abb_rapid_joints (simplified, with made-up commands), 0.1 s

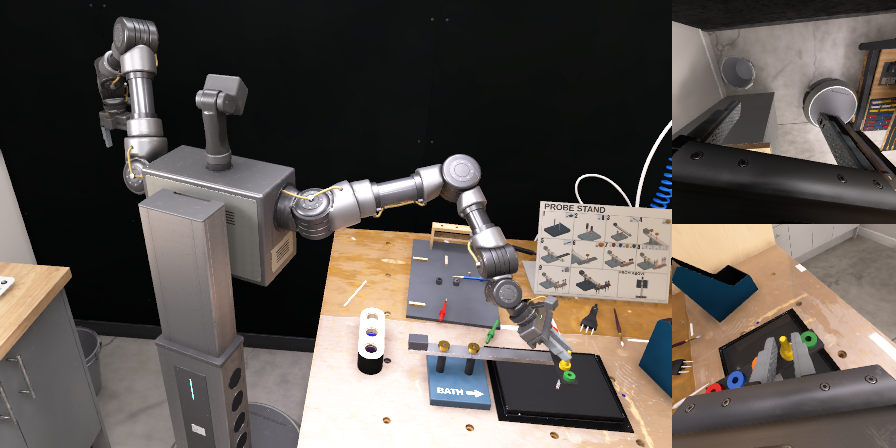R joints 112 50 109 98 19 -36 42, 109 -911 161, -3 -82 -57, -100 4 0, 20. L joints 159 10 118 116 19 44 132, 308 576 344, 0 0 -100, 0 -100 0, 110. Torso joints 780. Base. Camera -1000 -755 1083, 79 32 -51, 39 -92 2
T_ROB_R: MoveAbsJ [112.0,50.1,109.0,98.2,18.6,-35.9,42.3], v10, fine, tool0;
T_ROB_R: g_MoveTo 20.3;
T_ROB_L: MoveAbsJ [159.4,10.3,117.8,115.7,18.9,44.0,131.5], v10, fine, tool0;
T_ROB_L: g_MoveTo 110.0;
Set_torso [780.4];
Set_base [0.0,0.0,0.0];

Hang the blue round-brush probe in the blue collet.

T_ROB_R: MoveAbsJ [112.1,50.0,108.8,98.2,18.7,-35.8,42.3], v10, fine, tool0;
Set_base [0.1,0.0,0.0];
